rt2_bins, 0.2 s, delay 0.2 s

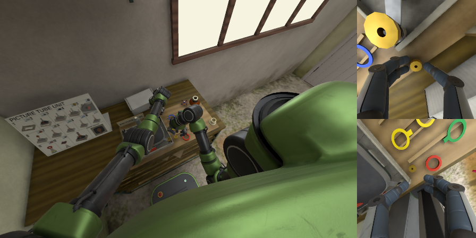R 379 -162 919, 0 0 -100, -50 -87 0, 30, tips 0 -24 145, 12 23 147, -12 23 146. L 646 -118 832, 0 0 -100, 70 72 0, 29, tips 0 23 146, 12 -22 146, -12 -22 146. Base. Camera 95 -32 1595, 47 -23 -85, -43 -90 0

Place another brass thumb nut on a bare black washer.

0 128 128 128 128 128 128 193 128 128 128 128 128 128 128 128 128 129 128 128 128 128 128 215 128 124 128 128 132 128 128 131 128 128 128 128
